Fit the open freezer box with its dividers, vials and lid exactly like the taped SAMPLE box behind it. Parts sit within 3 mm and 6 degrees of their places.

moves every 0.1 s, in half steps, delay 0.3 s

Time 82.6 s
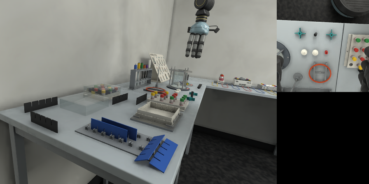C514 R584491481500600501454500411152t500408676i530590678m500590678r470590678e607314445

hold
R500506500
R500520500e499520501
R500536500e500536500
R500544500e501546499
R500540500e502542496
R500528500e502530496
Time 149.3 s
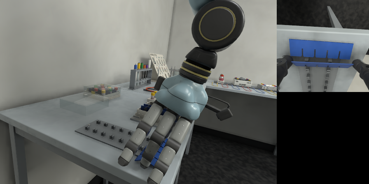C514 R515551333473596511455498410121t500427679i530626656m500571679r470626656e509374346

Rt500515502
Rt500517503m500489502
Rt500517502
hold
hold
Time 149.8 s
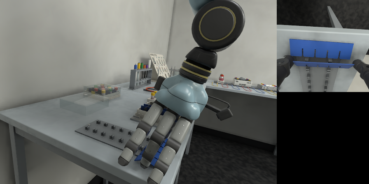C514 R515551333473596511455498411120t500430679i530626655m500573679r470626655e509374345

R499472501497502500500e508470515
R501442507496506496500e517436522
R502418533490526485500
R509416559480546475500
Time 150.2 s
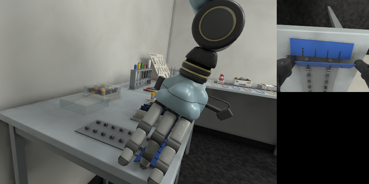C514 R515551333473596511455498411120t500433680i530626655m500576679r470626655e510374345

R507438574472556471500
R513468577470554473500
R512490577469552474500
R510496569470548478500
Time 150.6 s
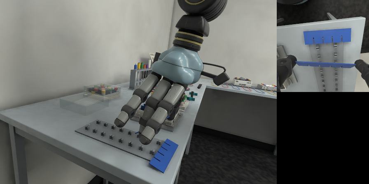C514 R516535341486599506437496422120t500433680i530626655m500576679r470626655e515357354

R511498560473542484500
R512500553474538489500
R510500550475538490500
R510500550475538493500e544518616
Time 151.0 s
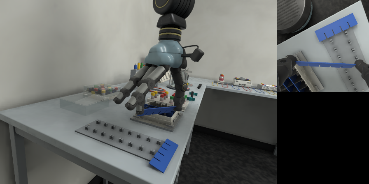C514 R518533355501599488414495449120t500433680i530626655m500576679r470626655e521350379

R510500550473536494500e551522618
R511500549473536497500e558524617
R511500549475536499500e558524604
R511500549473536500500e549522582
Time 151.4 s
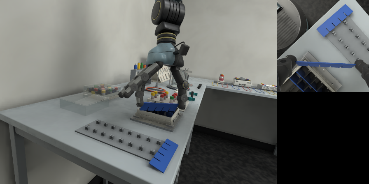C514 R521533364502596471403494475120t500433680i530626655m500576679r470626655e528353402

R512500556472538501500e555526585
R517500568467544505500e563532591
R521500578466548507500e563538586
R522500582468548509500e569540583
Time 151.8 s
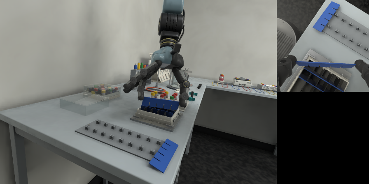C514 R523532374493589454400493501120t500433680i530626655m500576679r470626655e539357422

R521502578472542511500e580544587
R516510560480532510500e583548584
R512522535487518506500e561550563
R502520511494508502500e533536535
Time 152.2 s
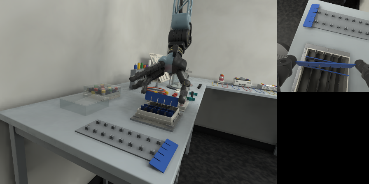C514 R527532391469575441408492538120t500433680i530626655m500576679r470626655e556366443

R499512501e511516512
Re503504503
hold
hold
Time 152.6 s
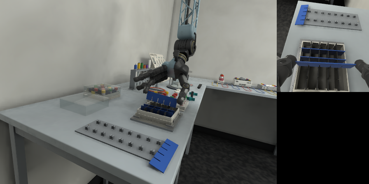C514 R528535396462570439411492546120t500433680i530626655m500576679r470626655e564372452

hold
R504498499
hold
R504504499
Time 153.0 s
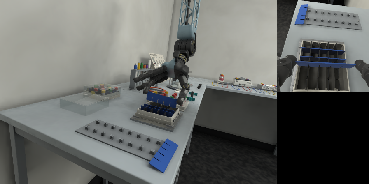C514 R528535396462570440411492546120t500433680i530626655m500576679r470626655e564373452

R501510499
R500512500e494512500
R499512501e493512498
R499512501501498501500e494512500
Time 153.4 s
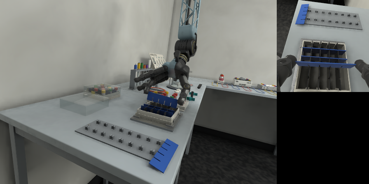C514 R529536396462570440411492546120t500433680i530626655m500576679r470626655e565374453

R500512500
R500508500500500500500
R501508499
R500508500498500494500
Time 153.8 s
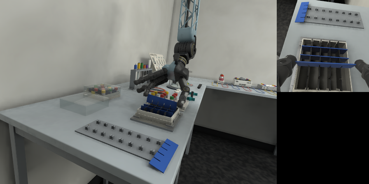C514 R528538396462570440411491545120t500433680i530626655m500576679r470626655e563376453

R499510501495500491500
R496510501495500491500
R496510501498500494500
R497510503
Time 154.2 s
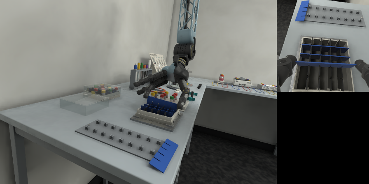C514 R528540396465570438411495545120t500434680i530626655m500576679r470626655e561377451

R499510501
R499510499
R500512500
R500512500
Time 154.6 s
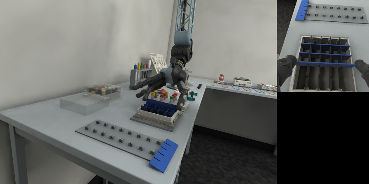C514 R528542396466570437411498546120t500434680i530626655m500576679r470626655e559379450

hold
hold
hold
Rt500511501m500486502
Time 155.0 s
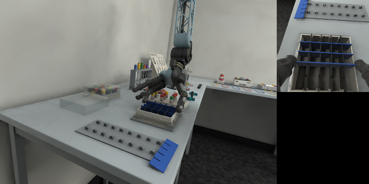C514 R528545396466570437411498545120t500434680i530626655m500576679r470626655e558381450

Rt500505500m500494501
Rt500499500m500501500
hold
Rt500499500
Rt500499500m500500501
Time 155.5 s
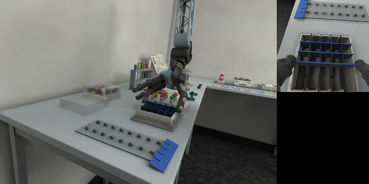C514 R528544396466570437411498545122t500433680i530626655m500578678r470626655e558381450

Rt500498500m500502500
Rt500496500m500504500
Rm500503500
Rt500491499i500499501r500499501
Rt500491498m500499500
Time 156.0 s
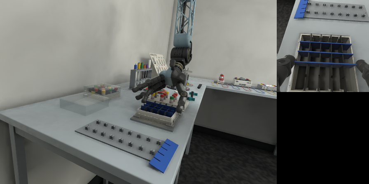C514 R528544396466570437411498545127t500430680i530626655m500580679r470626655e558381450

Rt500491498m500499500
Rt500491498m500502500
Rt500489499m500506500
Rt500491499i500499501m500508500
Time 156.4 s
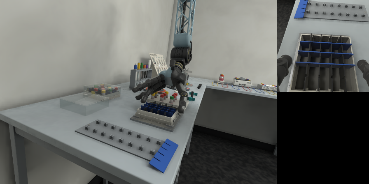C514 R528544396466570437411498545136t500422678i530626656m500581679r470626656e558381450

Rt500491499m500506500
Rt500495499
hold
Rt500499499
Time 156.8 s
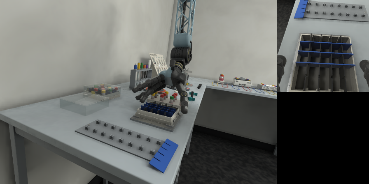C514 R528544396466570437411498545152t500412677i530625656m500588678r470625656e558381450

hold
R499488496499498499500t500503500m500497500
R499464490500496500500t500506500m500493500
R495456473504480499500t500509500m500490500e471448464
R490470447510454494500t500511499m500490499e443450439
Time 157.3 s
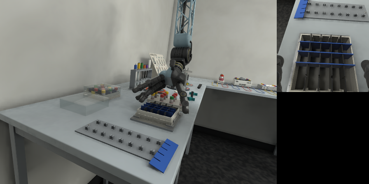C514 R528544396466570437411498545152t500408676i530625657m500590678r470625656e558381450

R484490428515432492500t500510499m500490499e413464411
R483498430517424493500t500508499m500490499e404474398
R487498434519422494500t500507500m500489500e403472385
R488498444520426498500t500506500m500489500e413474384
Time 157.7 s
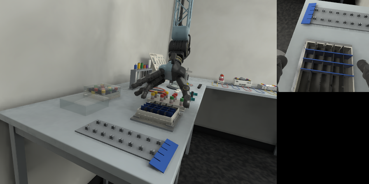C514 R527538391477573435405498532140t500417676i530625657m500580679r470625656e553373444

R489500451517434501500t500507500m500489500e422476382
R490498458515440502500t500507500m500489500e428478377
R492498458515442502500t500508500m500488500
R494498457515440505500t500508500m500488500
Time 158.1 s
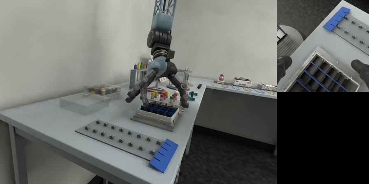C514 R525538377515582444403500475115t500427676i530624657m500565678r470625656e532367418

R494500457515436508500t500509500m500488498
R494500457515436508500t500509500m500488493
R496498456514434509500t500509500m500488488
R496498453513432512500t500509500m500489485
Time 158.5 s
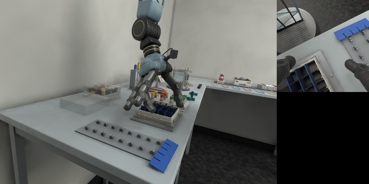C514 R524538370530587460418502442097t500434676i530624657m500554678r470625656e522364399

R498498453512432513500t500509500m500496493
R497498454510430515500t500509498m500496493
R498498453509428516500t500510493m500498497
R496500450506426519500t500511488
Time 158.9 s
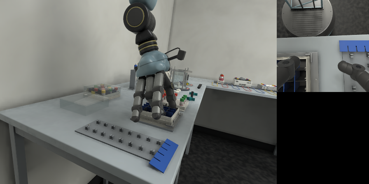C514 R523538361536592484453504412071t500443676i530624657m500538667r470625656e515360372

R499500448503422521500t500511484
R499500448502420523500t500509490m500499499r500499501
R498498443499418523500t500504501i500497503m500496499r500497503
R498502440496414522500t500498502i500500499m500500499r500499500
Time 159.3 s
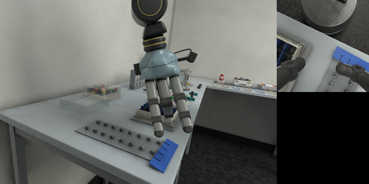C514 R521538351526596508507506400053t500457669i530624657m500534660r470625656e516356338

R496516439490412522500t500500497m500501501
R498532443488416519500t500500498i500501499m500501500r500501499e523542391
R498546464489434515500t500498500m500501501e507558427
R501546486492454509500t500500499i500505496m500501500r500505496e498560453
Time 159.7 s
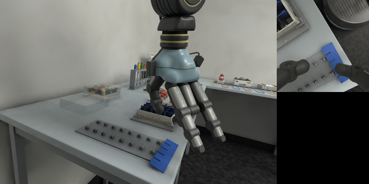C514 R520538339503599514560509421046t500462664i530623659m500532659r470623659e522356311

R500530497497476505500t500502497r500504496e497540476
R500510500i500502498r500502498
hold
hold
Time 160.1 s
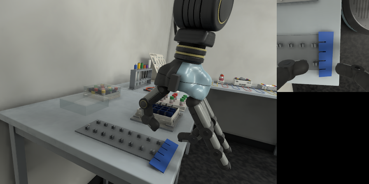C514 R520546332490599506587511452048t500462661i530624658m500533660r470623658e523366300

R503522503499504501500t500499500m500499500
R504544502t500499501
R504550502501504501500t500501501i500497502m500496499r500497502
R501536499t500500499i500500499m500499500r500500499
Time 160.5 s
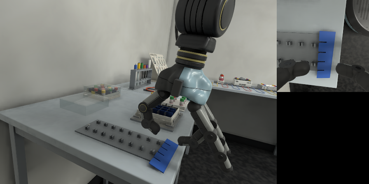C514 R520547332490599506588512453046t500465658i530625657m500534660r470625657e523366299

R503518500t500500499i500501500m500498500r500501500
Rt500502499i500498502m500496499r500498502
Rt500501500i500501499m500501500r500501499
R500500500
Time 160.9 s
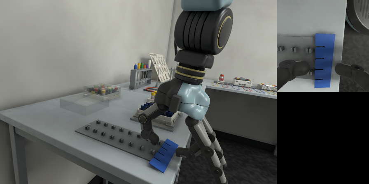C514 R520555332489599506586513451044t500464658i530622658m500532660r470622658e522375296

hold
R500504500
R500508500i500501500r500501500
R500510500
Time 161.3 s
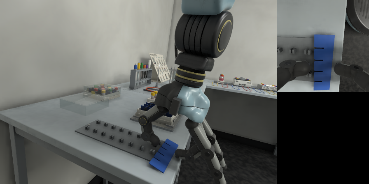C514 R520556332489599506586513451043t500465658i530624657m500532660r470624657e522376296

R500510500
R500500500
hold
Rm500501502
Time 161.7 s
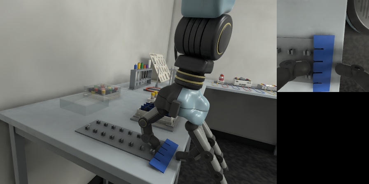C514 R520557332489599506586513451044t500465658i530626656m500532659r470626656e521378296

hold
hold
hold
Rt500502500m500500501
Rt500506500m500496500
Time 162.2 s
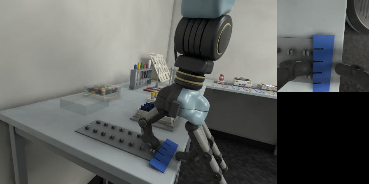C514 R520557332489599506586513451043t500465658i530625657m500532660r470625657e521378296

Rm500495500
Rt500505500
Rt500504500m500495500
Rm500495500
Rt500503500
Rt500503500m500495500
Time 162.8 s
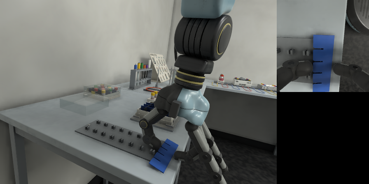C514 R520557332489599506586513451034t500471658i530625657m500528660r470625657e521378296

Rt500499500m500499500
Rt500500499i500498502m500496499r500498502
Rt500501498i500494505m500495497r500494505
Rt500503499i500491508m500494498r500491508
Ri500491507r500491507
